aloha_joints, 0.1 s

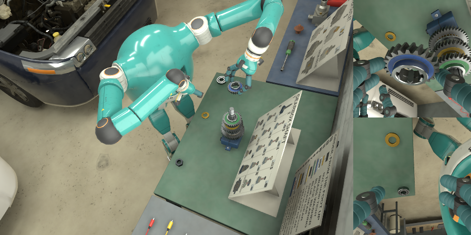R joints 117 53 -67 127 121 -69 -111, 271 23 1006, -29 34 -89, -86 -51 9, 67, tips 0 -42 146, 12 42 147, -12 41 147. L joints 107 88 -62 117 -51 81 50, 395 174 1041, -13 -43 -89, 99 -14 -8, 64, tips 0 37 145, 12 -40 148, -12 -49 147. Torso joints 413. Base. Camera 983 -316 1907, -57 19 -80, 54 82 -19
[1.863, 1.539, -1.079, 2.044, -0.883, 1.417, 0.865, 0.51, 0.000, 0.037, 0.145, 0.012, -0.040, 0.148, -0.012, -0.049, 0.147, 2.046, 0.934, -1.170, 2.220, 2.108, -1.201, -1.933, 0.53, 0.000, -0.042, 0.146, 0.012, 0.042, 0.147, -0.012, 0.041, 0.147, 0.413, 0.000, 0.000, 0.000]

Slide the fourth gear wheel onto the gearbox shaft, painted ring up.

[1.944, 1.393, -1.087, 1.914, -0.911, 1.447, 0.965, 0.40, 0.000, 0.022, 0.142, 0.012, -0.020, 0.144, -0.012, -0.049, 0.147, 2.017, 1.106, -1.099, 2.271, 2.216, -1.269, -2.028, 0.53, 0.000, -0.042, 0.146, 0.012, 0.042, 0.146, -0.012, 0.042, 0.146, 0.414, 0.000, 0.000, 0.000]
